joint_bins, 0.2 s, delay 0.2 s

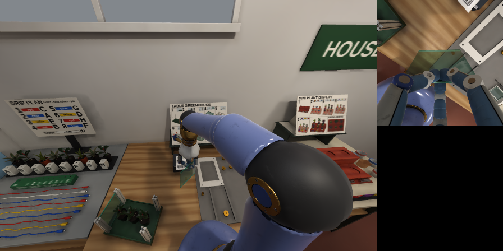R joints -17 1 0 113 1 65 96, 400 106 309, 1 1 -100, 19 -98 -1, 0, tips 0 -8 145, 6 2 146, -9 5 146. Torso joints 585. Base. Camera 28 143 806, 81 -8 -58, -9 -100 0

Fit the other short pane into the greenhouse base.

115 125 142 127 129 133 131 0 128 128 128 128 128 128 128 128 128 128 128 128 128
